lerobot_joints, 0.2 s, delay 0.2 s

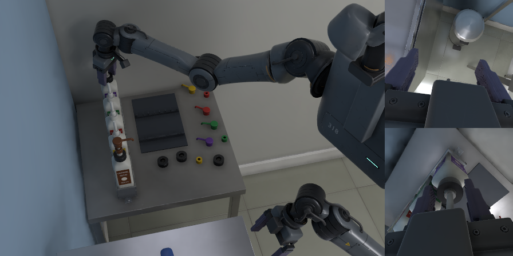R joints 33 44 49 49 -23 -96 24, 385 -820 978, 5 -10 -99, -89 -45 0, 50. L joints 12 19 -57 132 -1 -100 45, 350 -3 976, 47 -15 -87, -30 -96 0, 94. Torso joints 477. Base. Camera 864 371 2243, -36 -51 -78, -81 58 0
{"right_j1.pos": 33.5, "right_j2.pos": 44.3, "right_j3.pos": 49.2, "right_j4.pos": 48.5, "right_j5.pos": -23.4, "right_j6.pos": -95.6, "right_j7.pos": 23.9, "right_grip.pos": 53, "left_j1.pos": 11.9, "left_j2.pos": 18.6, "left_j3.pos": -57.3, "left_j4.pos": 131.6, "left_j5.pos": -0.9, "left_j6.pos": -99.9, "left_j7.pos": 44.6, "left_grip.pos": 100, "t1.pos": 477.2, "forward.pos": 0.0, "left.pos": 0.0, "turn_left.pos": 0.0}

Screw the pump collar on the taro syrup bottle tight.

{"right_j1.pos": 43.3, "right_j2.pos": 52.3, "right_j3.pos": 42.0, "right_j4.pos": 29.6, "right_j5.pos": -31.6, "right_j6.pos": -93.6, "right_j7.pos": 12.9, "right_grip.pos": 53, "left_j1.pos": 11.9, "left_j2.pos": 18.5, "left_j3.pos": -57.3, "left_j4.pos": 131.5, "left_j5.pos": -0.9, "left_j6.pos": -100.0, "left_j7.pos": 44.6, "left_grip.pos": 100, "t1.pos": 477.1, "forward.pos": 0.0, "left.pos": 0.2, "turn_left.pos": 0.0}
